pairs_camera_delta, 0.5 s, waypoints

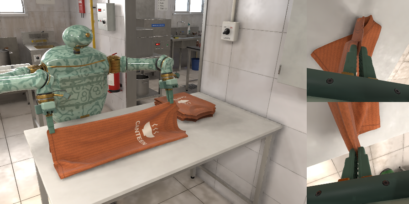R -422 117 1044, 13 98 13, 53 5 -85, 4. L 94 -4 1379, 14 98 13, 53 3 -84, 7. Base. Camera 652, 2 -93 -36

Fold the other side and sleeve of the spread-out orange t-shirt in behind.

R: position x=-25 y=+25 z=+50 rotation rx=+1.0 ry=-0.3 rz=+0.8 grip=-3 | L: position x=-24 y=+26 z=+50 rotation rx=+1.0 ry=-0.3 rz=+0.7 grip=+1
